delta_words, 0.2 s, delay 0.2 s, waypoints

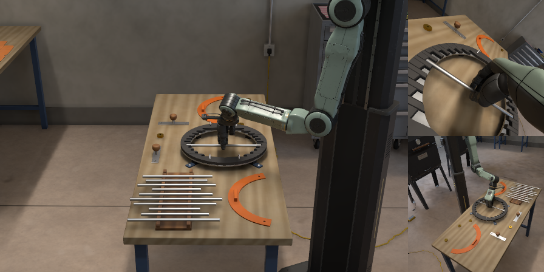R 74 1098 2092, -1 100 0, 1 0 100, 7, tips 20 43 148, 30 69 150, 8 69 150, -13 52 67. Base. Camera 1140, 0 45 89, 100 0 0

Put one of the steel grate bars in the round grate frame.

R right 0 tipaway 0 open 4t500498499i500502500m500502500r500500500 B500500500
